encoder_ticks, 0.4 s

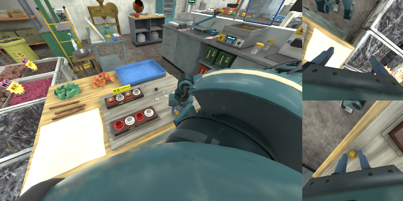R joints 96 113 -120 137 -110 76 -100, 210 -407 42, -1 0 -100, 80 59 -1, 34. L joints -24 128 35 128 121 -73 53, 337 246 245, 0 0 -100, 0 100 0, 110. Torso joints 378. Base. Head -47 47. Camera 84 -58 506, 46 -50 -73, -73 -68 0
3137,3335,686,3605,801,2910,915,34,1774,3505,2445,3503,3422,1213,2648,110,378,0,0,2048,1512,2583

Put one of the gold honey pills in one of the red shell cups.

3137,3335,687,3605,801,2910,915,22,1774,3505,2445,3503,3422,1213,2648,110,378,0,0,2048,1513,2583
